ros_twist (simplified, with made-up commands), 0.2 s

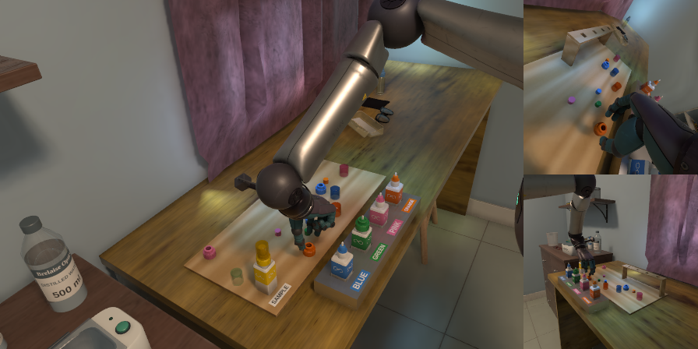R 500 99 56, 0 0 -100, 5 -100 0, 38, tips 14 20 124, 24 73 125, 6 73 126, -10 40 66, -22 39 59. Base. Camera 157 647 635, 54 -65 -54, -81 -59 -9

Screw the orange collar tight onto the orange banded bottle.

twist: {linear: {x: 0.000, y: -0.005, z: -0.008}, angular: {x: -0.02, y: -0.02, z: 0.00}}
gripper: {position: 0.038}
thumb: {thumb_x: 0.000, thumb_y: 0.000, thumb_z: 0.000}
index: {index_x: 0.000, index_y: 0.000, index_z: 0.000}
middle: {middle_x: 0.000, middle_y: 0.000, middle_z: 0.000}
ring: {ring_x: 0.000, ring_y: 0.000, ring_z: 0.000}
little: {little_x: 0.000, little_y: 0.000, little_z: 0.000}
cmd_vel: {linear: {x: 0.000, y: 0.000}, angular: {z: 0.00}}
